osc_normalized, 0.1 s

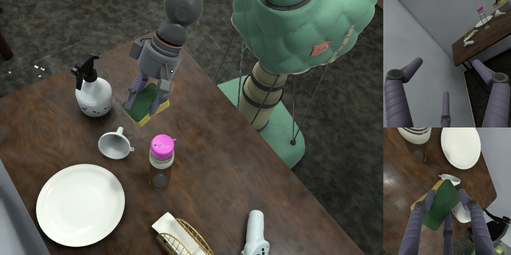R 211 -631 158, 19 -46 -87, 16 -86 49, 54. L 559 106 259, 24 -97 -7, -95 -23 -21, 102. Camera 671 -802 890, -42 30 -86, 43 90 10

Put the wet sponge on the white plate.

[0.076, -0.122, 0.028, -0.009, -0.016, 0.095, -0.06, 0.000, 0.000, 0.000, 0.000, 0.000, 0.000, -1.00]
